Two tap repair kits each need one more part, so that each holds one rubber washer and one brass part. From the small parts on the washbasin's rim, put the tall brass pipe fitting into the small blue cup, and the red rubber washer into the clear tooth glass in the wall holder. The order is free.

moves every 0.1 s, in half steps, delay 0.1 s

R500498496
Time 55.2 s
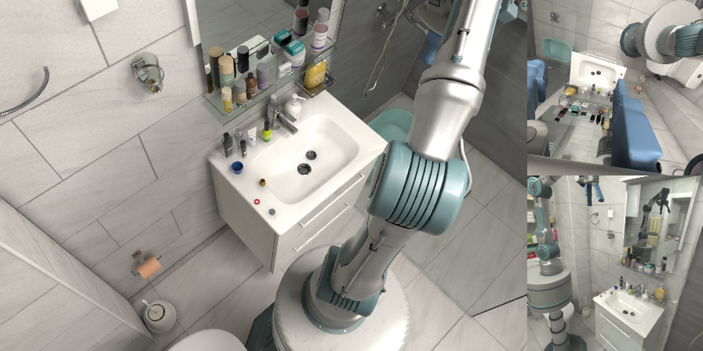C561 R577641394500600499424499434090e548619314

R497506499
R493518508502500499500
R487534518504500498500
R480548526506502499500
R474564533509504500500
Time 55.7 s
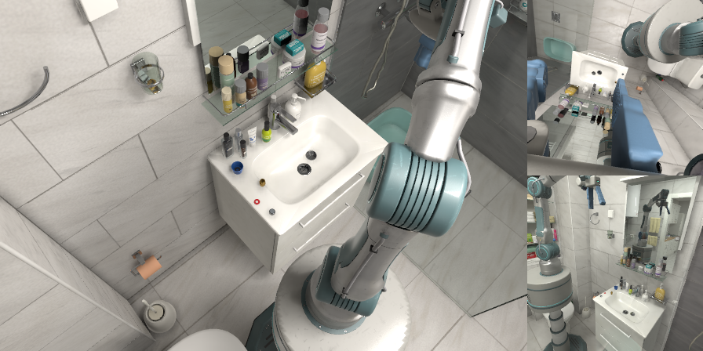C561 R575646397501600500424501435090e548619314

R467578537512508498500
R464590539514512497500
R461596538517514498500
R459596534519516502500
R457598534520518503500
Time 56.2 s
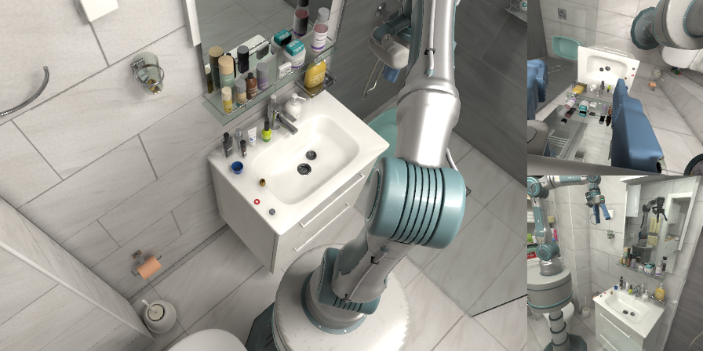C561 R566669407503599511419509442090e546619309

R457598529522520504500
R456598527523522506500
R455598526524522508500
R455598526522522509500
R454598524522522511500
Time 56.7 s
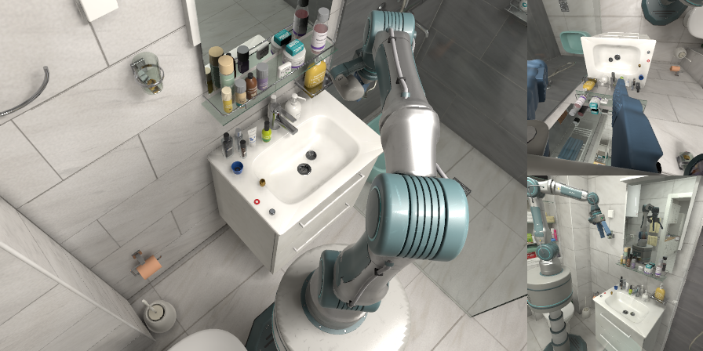C561 R555695416503596528409514460090e546619304

R453598522523522513500
R454600519523522515500
R453600518522522516500
R455600517521520519500
R453600518521518519495
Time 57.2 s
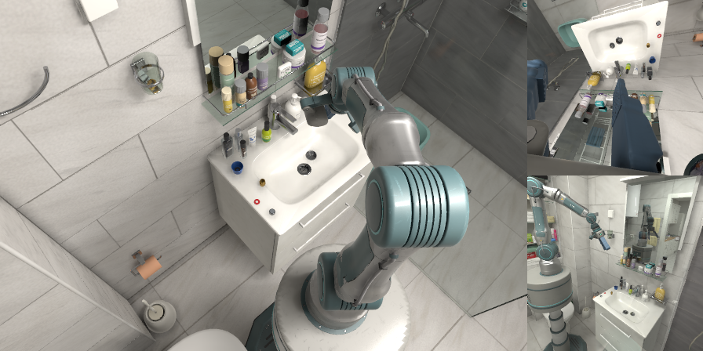C561 R544718421500591542403510479090e547619308

R454600515518516518500
R453600513516514519493
R452602511515512520500
R452602511514510518493
R449602510511504512500
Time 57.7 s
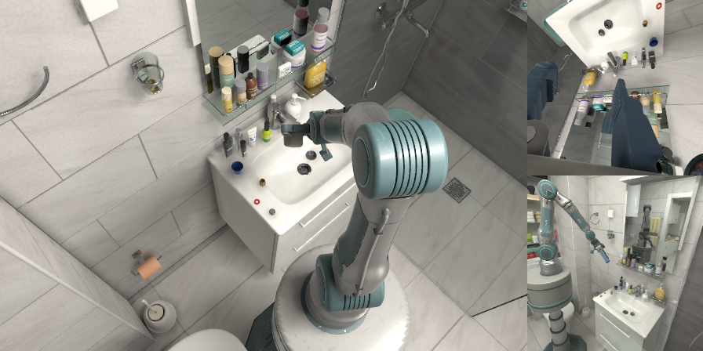C561 R532747426493582556400495494076e545620326

R448602509507500510493
R452604507504496507500
R454604506503492505493
R454604508502490504500
R454604508503490501493
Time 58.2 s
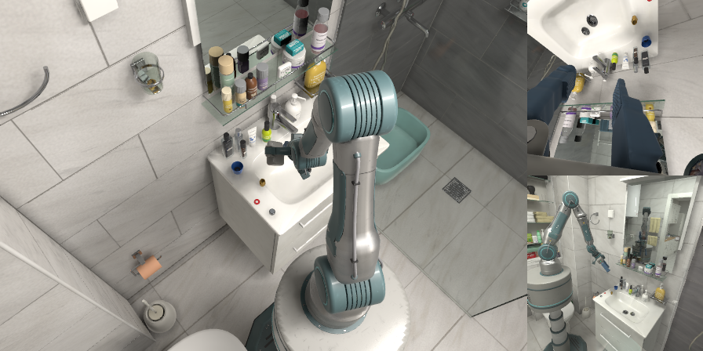C561 R520771429487579559401490493059e536631357

R455606505500490500500
R457606504500490500494
R457606504500492500500
R460606505501492502496
R461606507501492502500
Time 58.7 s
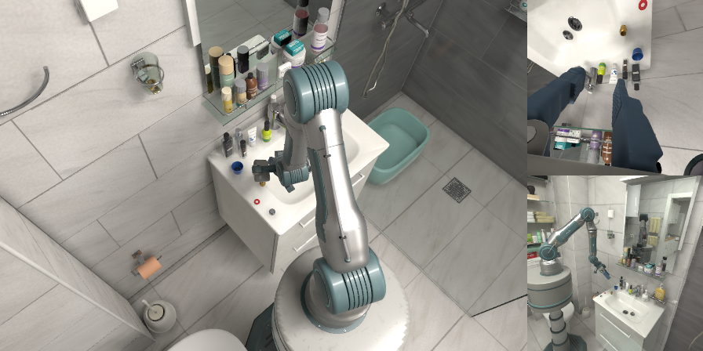C561 R508801431482579558402490484043e524652382

R464606505500492500500
R467606506500492500500
R469604505
R473596505500496500500
R478584505502496499497
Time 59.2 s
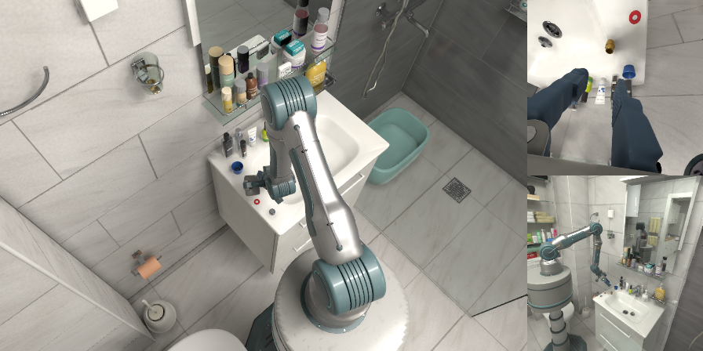C561 R500829433478579557403489478042e514679398

R485570506
R491558505501498502500
R495542503
R496530502
R497516499
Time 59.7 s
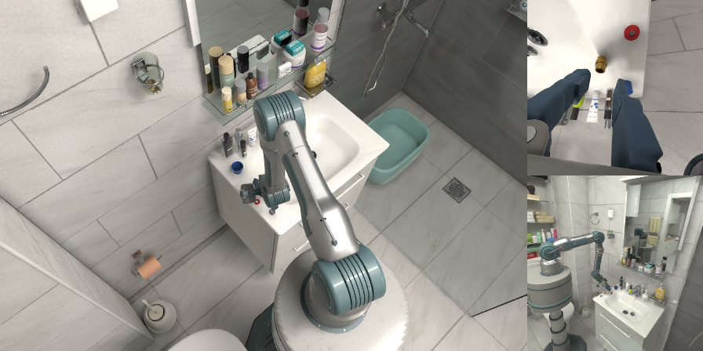C561 R496845435477579557404489476039e510698402

R499506498
hold
hold
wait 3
R500494496
hold
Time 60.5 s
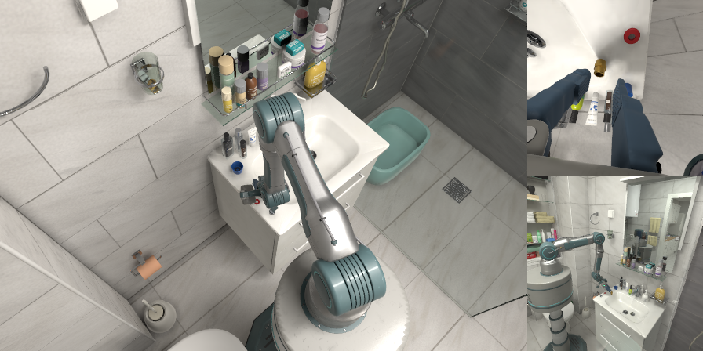C561 R496846435477579557404489476039e509700403

hold
hold
R501504506500500500496
R503512514500502500500
R504520525
R506526529500504500500
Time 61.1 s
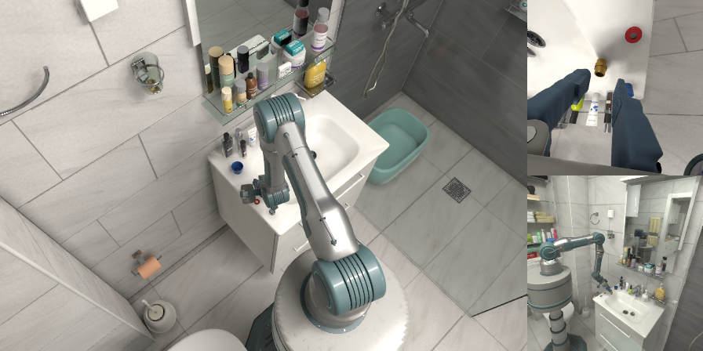C561 R496847437477579557403489477039e510701403

R506524529
R507520521500502500497
R507512514502502499500
R508508507
R505502502500502500500
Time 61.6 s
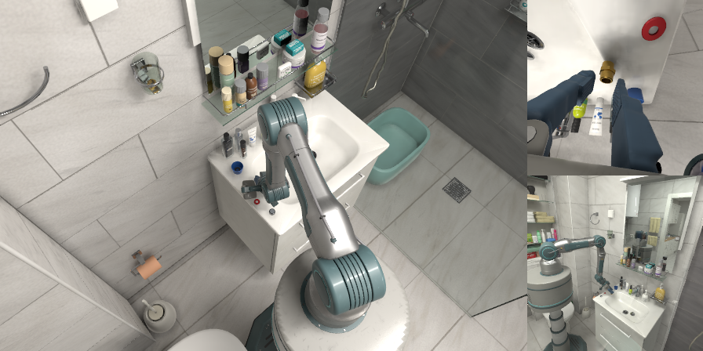C561 R498854443479579557403489479032e512707405

hold
hold
R499496498500500500496
hold
hold
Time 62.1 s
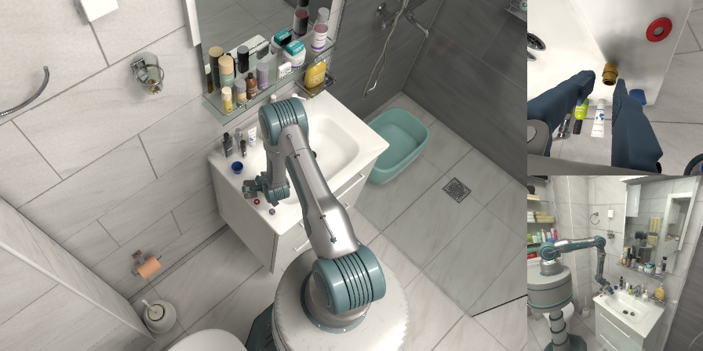C561 R499854444479579557403489480030e513708406

hold
R501498497502500499472
hold
hold
hold
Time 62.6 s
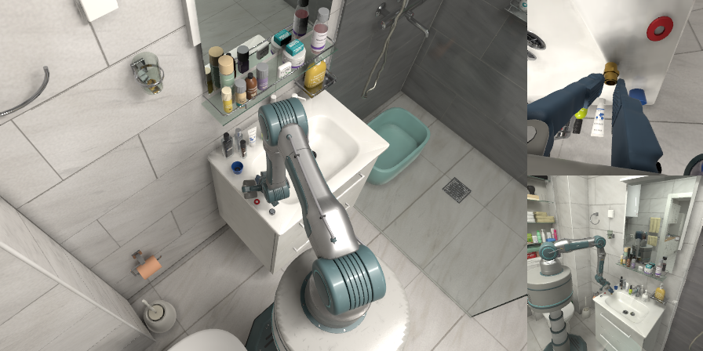C561 R499854444479579558403489480018e513708405

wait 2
R499484498
R496470500
R485452506500498500500
R471446510500496500500
R451446518500492500500
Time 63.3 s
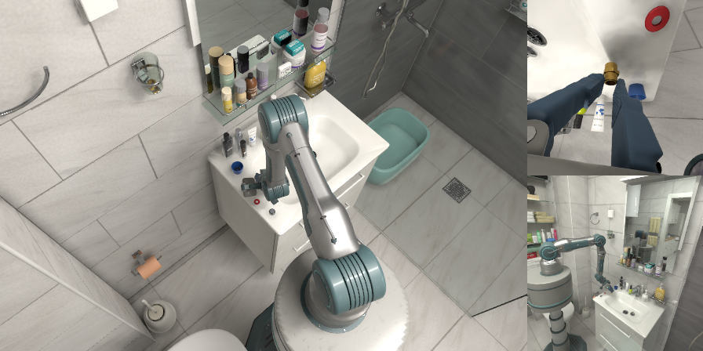C561 R498851444479579558403489480018e512703405

R433456528500490500500
R429472532500490500500
R434488529500490500500
R445498524500492500500
R454502519500494500500
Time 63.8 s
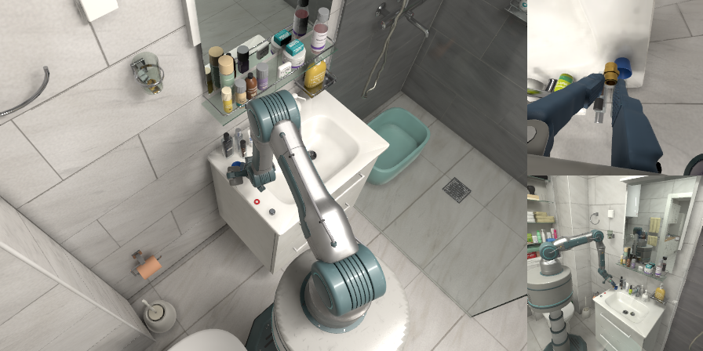C561 R484841451476579556404490473018e506696400

R466502513501496502500
R477502507501496502500
hold
R497498499
hold
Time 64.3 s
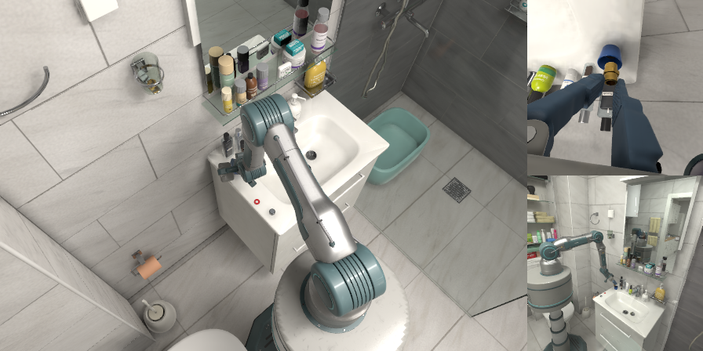C561 R475842455472579555406489468018e503698399

hold
R497500508
R496504518
R497516520
R498526514500502500500
R498532505
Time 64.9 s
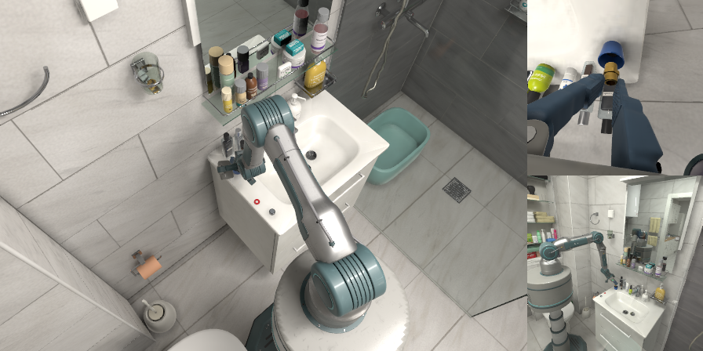C561 R474844458472579555406489469018e503701400

R498526501
R500520496
R501512497500500500512
hold
hold
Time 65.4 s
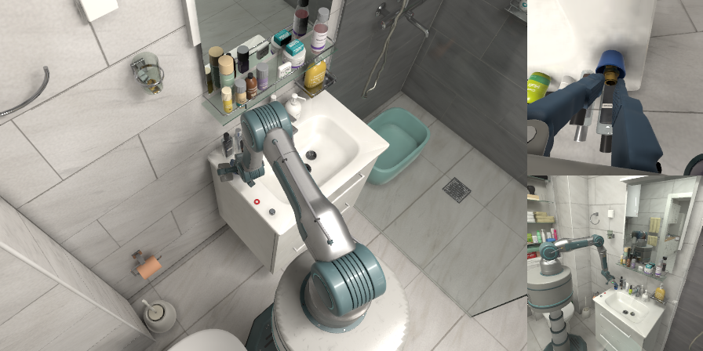C561 R474851459473579555405489469020e502707401

hold
hold
hold
R503484492
R506472486
R516462469496498497500
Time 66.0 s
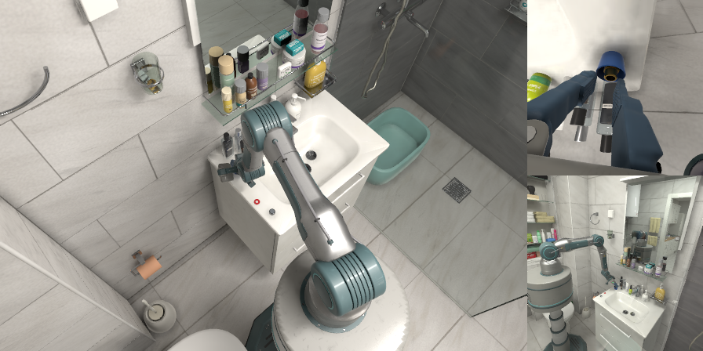C561 R474850459473579555405489469030e502707401

R525464453489494497500
R530470440480488497500
R533480433472484494500
R533488433468484494500
R532496436465484493500
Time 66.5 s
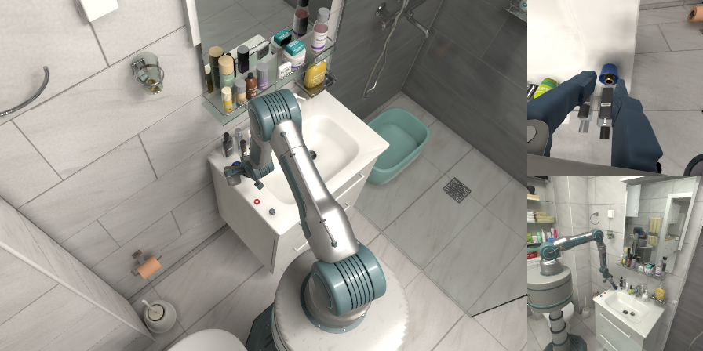C561 R480843447472586543408488464030e507694400

R529502442468486494500
R524504451472490494500
R522508455475492495500
R523512457475492495500
R524514454476492492500
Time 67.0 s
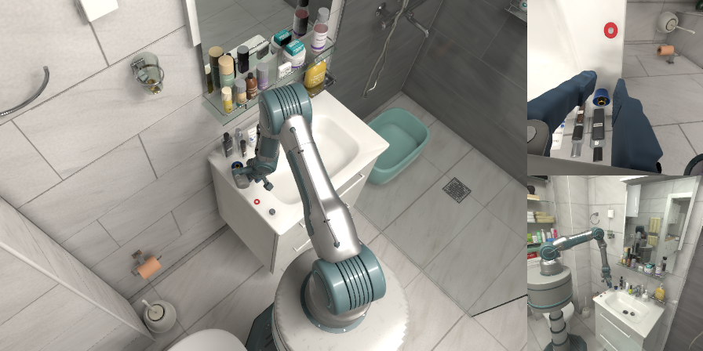C561 R487844434473595514411481458030e513690401

R525518453476494492500
R525530449475496490500
R527544448477496490500
R520546460485498492500
R512542476491500496500
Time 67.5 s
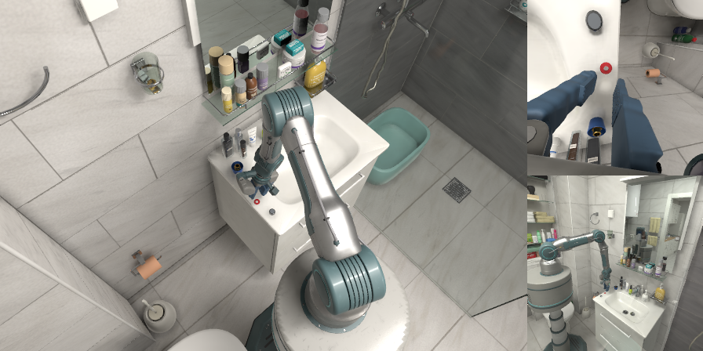C561 R493852423480598494412479458030e514695403

R506532486
R503520492
R502508495
hold
hold
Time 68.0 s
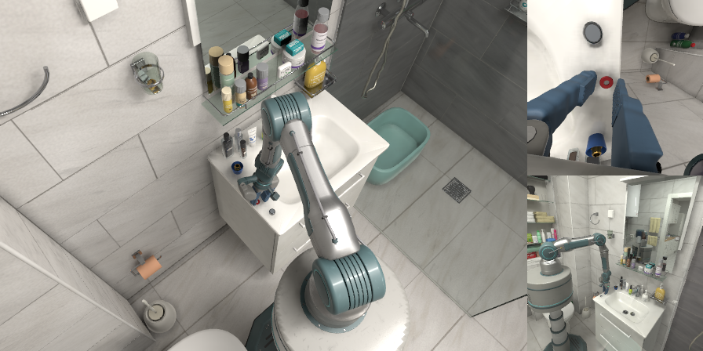C561 R494858421481598491411479459030e514702405

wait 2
R498498496500500500496
R500502496
R501506497
R501506497
R500506496
R499506494
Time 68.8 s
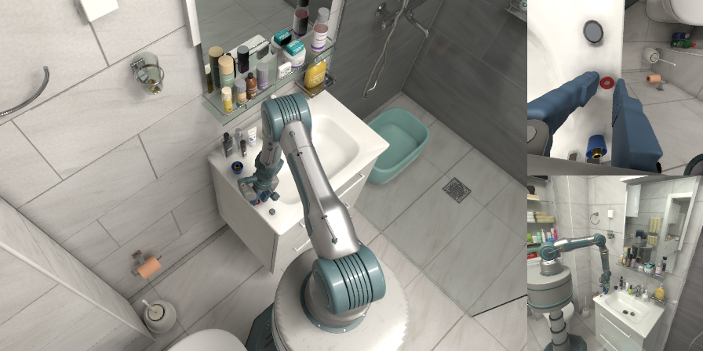C561 R494859421481598491411479459026e514703405

R497504495
R497502495
R497504495
R497504495
R498504496
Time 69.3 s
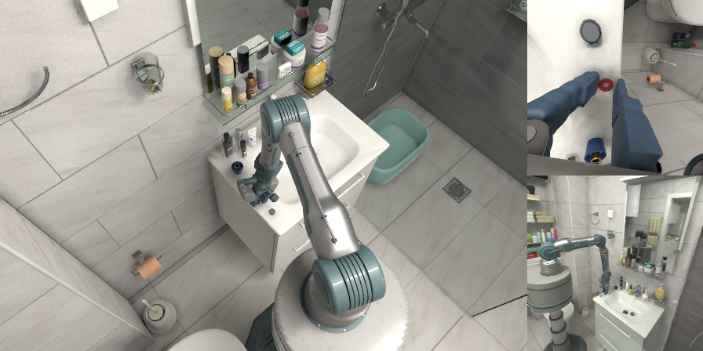C561 R494861421481598491411479459026e514705405

R498504496
R500498496
hold
R501498497
hold
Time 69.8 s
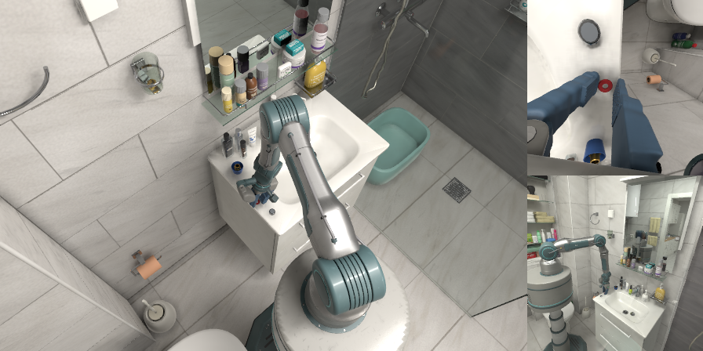C561 R494861420481598491411479459026e513705405

hold
hold
R504498498502500499494
R507498501
hold
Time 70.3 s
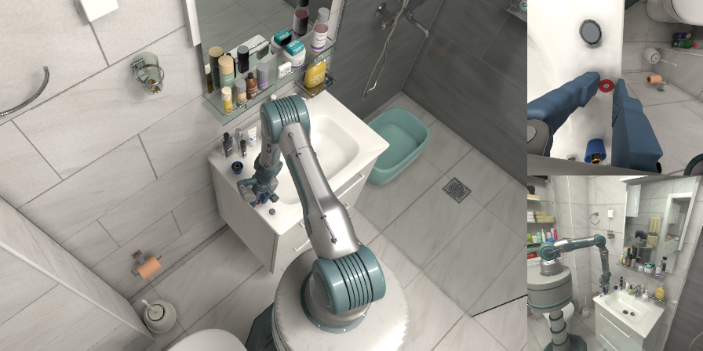C561 R494861421481598491411479459026e513705405

R504496498
R503494496
hold
R501496497
R501496497
